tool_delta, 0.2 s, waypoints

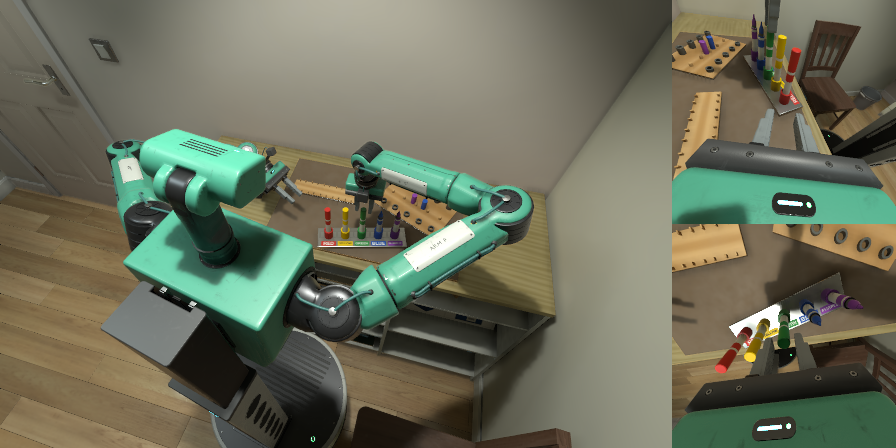R 77 868 709, 0 100 0, 96 0 -26, 30. L -150 909 795, 74 44 -51, -56 -1 -83, 30. Base. Camera 1044, -1 80 60, 100 1 0

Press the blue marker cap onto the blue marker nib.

R514515480500500500500 L500501500500500500500
